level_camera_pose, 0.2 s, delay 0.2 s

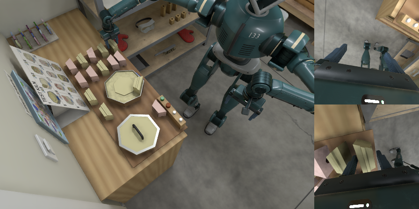R -272 1014 960, 0 100 0, 78 0 63, 56. L 366 797 390, 0 100 0, -75 0 66, 110. Base. Camera 1872, 1 89 46, 100 -2 0
R432753490500600500578500563056 L592699348500600500425500566110 B500500500

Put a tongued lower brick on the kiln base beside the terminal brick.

R432754490500600500578500563030
